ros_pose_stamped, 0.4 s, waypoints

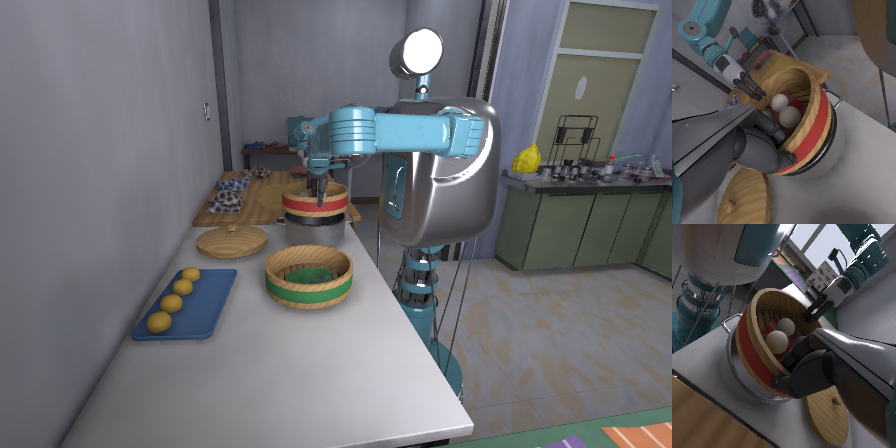R 371 -277 953, 0 0 -100, -1 100 0, 1, tips 15 39 124, 21 55 125, 5 56 125. L 367 -45 954, 0 0 -100, 0 100 0, 1, tips 15 -40 124, 22 -55 125, 3 -56 125. Base. Camera 512 987 1274, -18 -92 -36, -98 18 3
right_pose: {position: {x: 0.3707, y: -0.2772, z: 0.9527}, orientation: {x: -0.005, y: 1.000, z: 0.000, w: 0.001}}
right_gripper: {position: 0.0012}
right_thumb: {thumb_x: 0.0152, thumb_y: 0.0395, thumb_z: 0.1241}
right_index: {index_x: 0.0211, index_y: 0.0554, index_z: 0.1255}
right_middle: {middle_x: 0.0048, middle_y: 0.0558, middle_z: 0.1251}
left_pose: {position: {x: 0.3667, y: -0.0455, z: 0.9535}, orientation: {x: -0.001, y: -1.000, z: 0.001, w: 0.000}}
left_gripper: {position: 0.0010}
left_thumb: {thumb_x: 0.0153, thumb_y: -0.0397, thumb_z: 0.1243}
left_index: {index_x: 0.0221, index_y: -0.0554, index_z: 0.1252}
left_middle: {middle_x: 0.0031, middle_y: -0.0561, middle_z: 0.1249}
base: {forward: 0.0000, left: 0.0000, turn_left: 0.000}

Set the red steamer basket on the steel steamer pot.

right_pose: {position: {x: 0.3695, y: -0.2817, z: 0.9356}, orientation: {x: -0.005, y: 1.000, z: 0.000, w: 0.001}}
right_gripper: {position: 0.0000}
right_thumb: {thumb_x: 0.0171, thumb_y: 0.0589, thumb_z: 0.1163}
right_index: {index_x: 0.0200, index_y: 0.0405, index_z: 0.1193}
right_middle: {middle_x: 0.0043, middle_y: 0.0501, middle_z: 0.1223}
left_pose: {position: {x: 0.3658, y: -0.0494, z: 0.9365}, orientation: {x: -0.001, y: -1.000, z: 0.001, w: 0.000}}
left_gripper: {position: 0.0000}
left_thumb: {thumb_x: 0.0173, thumb_y: -0.0596, thumb_z: 0.1163}
left_index: {index_x: 0.0206, index_y: -0.0436, index_z: 0.1202}
left_middle: {middle_x: 0.0041, middle_y: -0.0474, middle_z: 0.1203}
base: {forward: 0.0000, left: -0.0002, turn_left: 0.000}
